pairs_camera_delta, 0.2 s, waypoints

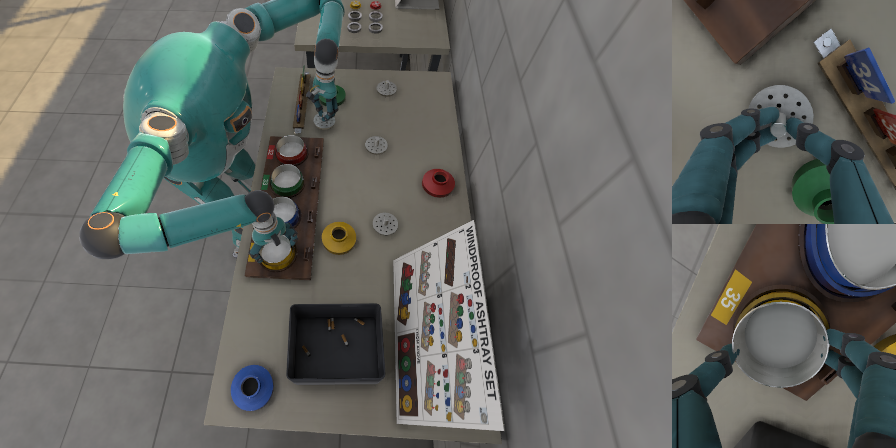R -170 68 1026, 2 46 89, 80 -54 26, 85, tips 0 -55 145, 12 48 146, -12 47 146. L -45 -389 1280, -7 54 84, -73 -60 33, 6, tips 0 10 145, 12 -13 146, -12 -14 147. Base. Camera 992, -1 -47 -88

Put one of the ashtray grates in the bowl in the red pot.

R: position x=+0 y=+1 z=+1 rotation rx=-0.6 ry=-0.1 rz=+0.1 grip=+5 thumb thumb_x=+0 thumb_y=-3 thumb_z=+0 index index_x=+0 index_y=+4 index_z=+0 middle middle_x=+0 middle_y=+4 middle_z=+0 | L: position x=-20 y=+12 z=-40 rotation rx=+0.0 ry=-0.1 rz=+0.1 grip=-6 thumb thumb_x=+0 thumb_y=-6 thumb_z=-2 index index_x=+0 index_y=+4 index_z=-2 middle middle_x=+0 middle_y=+5 middle_z=-2 | base forward=-1 left=+0 turn_left=+0.0
